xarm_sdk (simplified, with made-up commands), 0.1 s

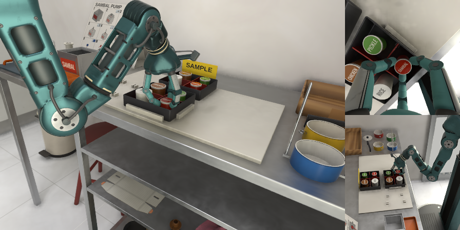R 397 -131 904, 11 -12 -99, -98 -16 -9, 35, tips 0 -25 152, 23 13 152, -22 13 152. Base. Camera -123 -452 1173, 77 44 -46, 52 -85 6
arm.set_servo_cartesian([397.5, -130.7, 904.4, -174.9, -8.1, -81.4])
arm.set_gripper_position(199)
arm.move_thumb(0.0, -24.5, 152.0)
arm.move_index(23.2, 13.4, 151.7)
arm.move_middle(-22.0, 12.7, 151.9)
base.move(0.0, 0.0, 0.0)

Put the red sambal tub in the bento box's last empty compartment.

arm.set_servo_cartesian([397.7, -130.8, 903.6, -174.8, -8.1, -81.4])
arm.set_gripper_position(205)
arm.move_thumb(0.0, -25.3, 152.0)
arm.move_index(24.0, 13.3, 151.6)
arm.move_middle(-22.8, 12.6, 151.8)
